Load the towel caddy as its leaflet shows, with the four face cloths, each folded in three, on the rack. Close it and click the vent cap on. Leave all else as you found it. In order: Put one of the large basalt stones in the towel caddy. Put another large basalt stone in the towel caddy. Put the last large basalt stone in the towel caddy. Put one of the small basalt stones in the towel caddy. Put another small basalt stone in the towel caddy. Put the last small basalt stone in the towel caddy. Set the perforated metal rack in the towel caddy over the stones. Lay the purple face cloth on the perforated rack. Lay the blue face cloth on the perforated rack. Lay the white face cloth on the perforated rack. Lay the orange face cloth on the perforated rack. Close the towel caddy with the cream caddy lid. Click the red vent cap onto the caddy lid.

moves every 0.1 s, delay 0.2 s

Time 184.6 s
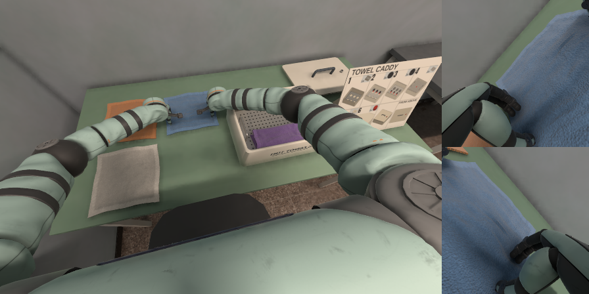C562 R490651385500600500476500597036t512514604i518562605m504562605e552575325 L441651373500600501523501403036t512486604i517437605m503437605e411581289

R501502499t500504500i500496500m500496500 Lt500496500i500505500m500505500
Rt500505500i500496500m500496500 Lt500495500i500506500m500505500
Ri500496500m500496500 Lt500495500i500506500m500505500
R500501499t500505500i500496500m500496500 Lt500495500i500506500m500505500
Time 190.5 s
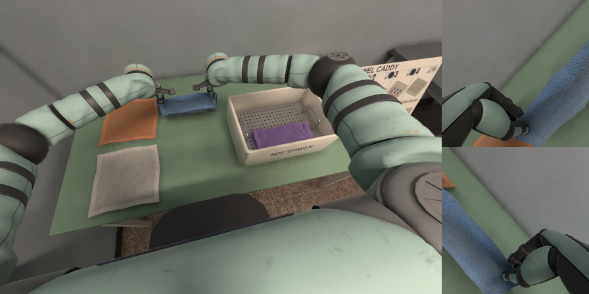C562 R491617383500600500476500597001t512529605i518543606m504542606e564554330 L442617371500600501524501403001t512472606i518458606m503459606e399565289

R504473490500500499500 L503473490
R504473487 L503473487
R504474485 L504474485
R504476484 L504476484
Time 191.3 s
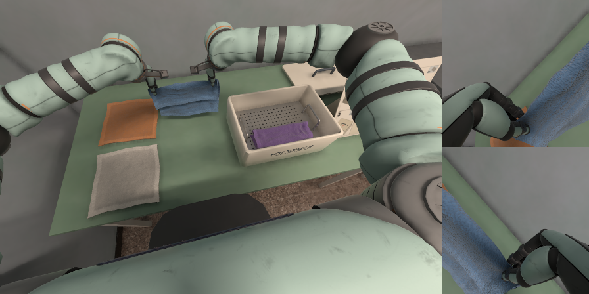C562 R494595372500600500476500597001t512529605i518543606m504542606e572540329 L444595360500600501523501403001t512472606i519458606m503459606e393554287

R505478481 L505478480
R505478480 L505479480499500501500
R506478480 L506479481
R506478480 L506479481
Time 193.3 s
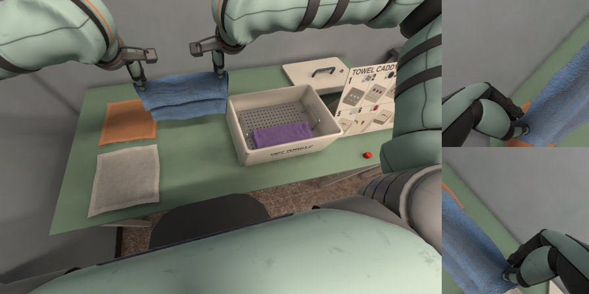C562 R500570350500600500477500597001t512529605i518543606m504542606e580522324 L450570338499600500523500403001t512472606i519458606m503459606e388535284

hold
hold
hold
hold
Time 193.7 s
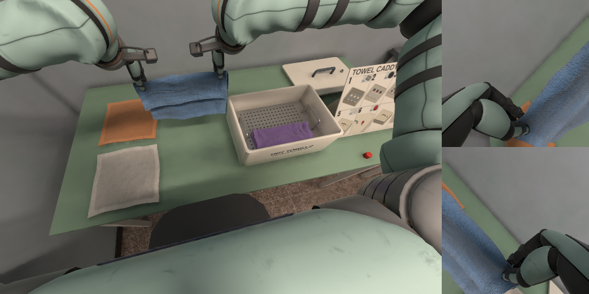C562 R500570350500600500477500597001t512529605i518543606m504542606e580522324 L450570338499600500523500403001t512472606i519458606m503459606e388535284

hold
hold
B500498500
B500490500
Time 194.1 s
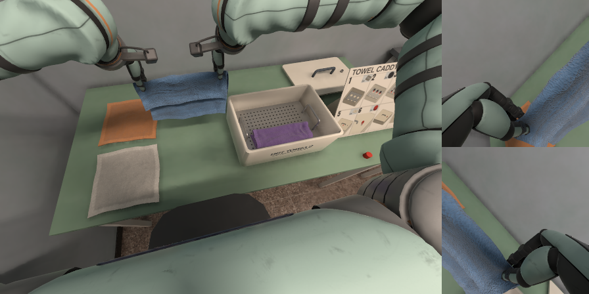C562 R500570350500600500477500597001t512529605i518543606m504542606e580522324 L450570338499600500523500403001t512472606i519458606m503459606e388535284

B499480500
B499470500
B499461499
B498452499
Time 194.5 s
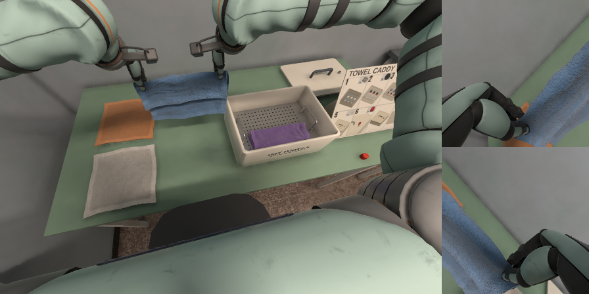C562 R501570350501600500477500597001t512529605i518543606m504542606e583522325 L452570338500600500523500403001t512472606i519458606m503459606e391534285

B498445499
B498441500
B498437500
B497435499
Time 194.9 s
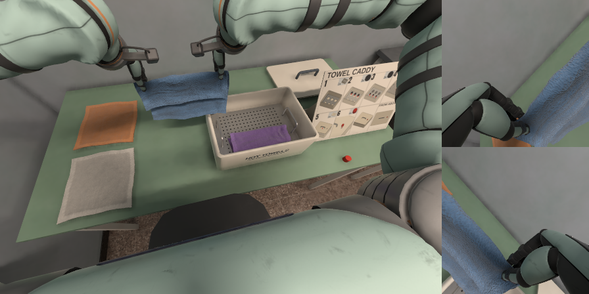C562 R500570350500600500477500597001t512529605i518543606m504542606e581522324 L451570338499600500523500403001t512472606i519458606m503459606e389535284

B497435499
B498437499
B498440499
B498444499
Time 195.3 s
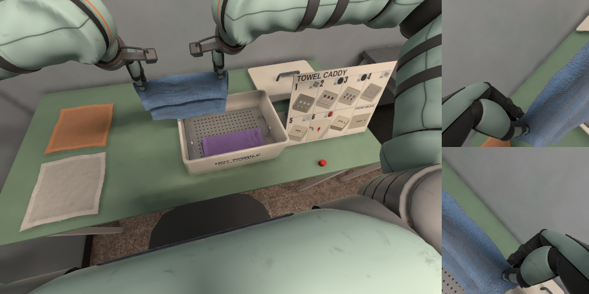C562 R500570350500600500477500597001t512529605i518543606m504542606e580522324 L450570338499600500523500403001t512472606i519458606m503459606e388535284

B498450499
B499458500
B499467500
B499476500
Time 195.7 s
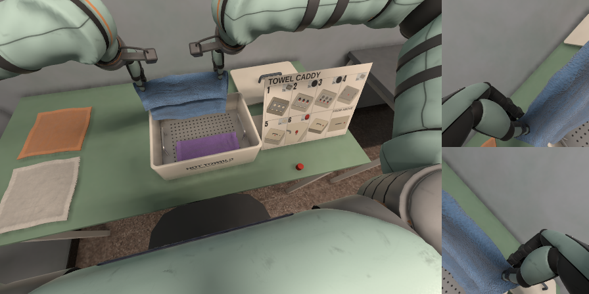C562 R499570350500600500477500597001t512529605i518543606m504542606e578522324 L450570338499600500523500403001t512472606i519458606m503459606e387535283

B499486500
hold
hold
hold
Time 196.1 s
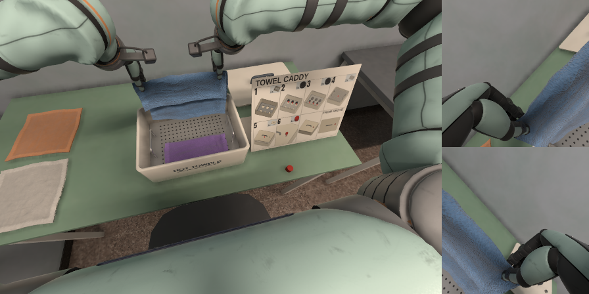C562 R499570350500600500477500597001t512529605i518543606m504542606e578522324 L450570338499600500523500403001t512472606i519458606m503459606e386535283

hold
hold
hold
hold
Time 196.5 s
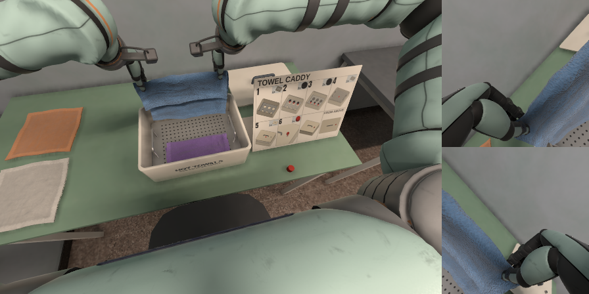C562 R500570350500600500477500597001t512529605i518543606m504542606e581522324 L451570338499600500523500403001t512472606i519458606m503459606e389535284

hold
hold
hold
hold
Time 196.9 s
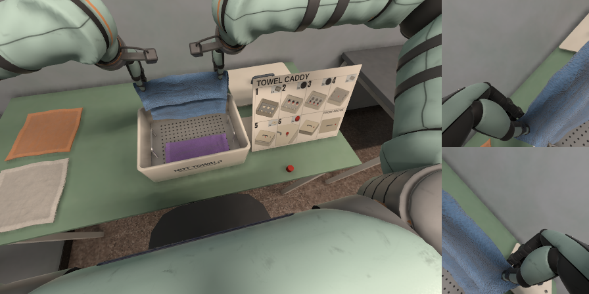C562 R500570350500600500477500597001t512529605i518543606m504542606e580522324 L450570338499600500523500403001t512472606i519458606m503459606e388535284

hold
R501500499 L501500499
R500502499 L500502499
R500505500 L500506499
